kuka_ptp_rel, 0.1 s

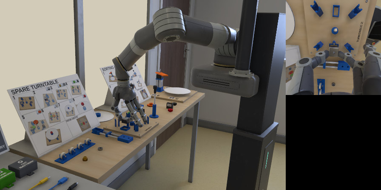R joints -84 77 -64 114 64 68 125, 466 237 874, 2 -9 -100, -98 -22 0, 24, tips 0 -24 175, 30 99 175, 0 23 178, -30 105 172. Torso joints 884. Base. Camera -429 1189 1356, 61 -75 -27, -77 -64 3

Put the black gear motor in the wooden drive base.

PTP_REL {A1 -0.46, A2 0.59, A3 -0.01, A4 -0.21, A5 0.32, A6 -0.23, A7 1.11}
GRIP(8.8)
